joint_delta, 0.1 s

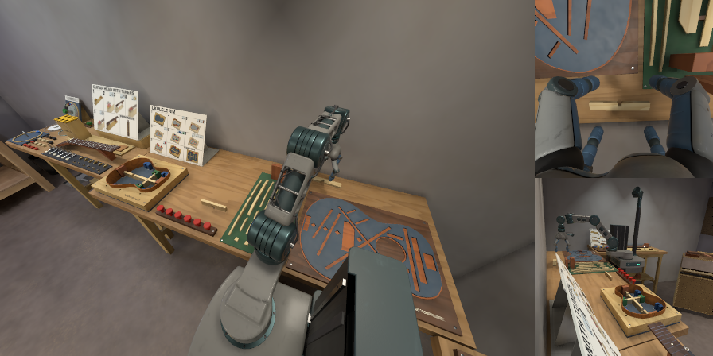R joints 95 7 35 67 1 78 -54, -51 -623 138, 0 0 -100, 66 -75 0, 113, tips 0 -65 157, 67 0 158, 0 67 158, -68 0 158. Torso joints 577. Base. Head -69 43. Camera -31 85 694, 26 -68 -68, -94 -35 0

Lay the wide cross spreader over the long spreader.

R506497535459500503498478t500512500i489500500m500488500r511500500 B500500500 E500500
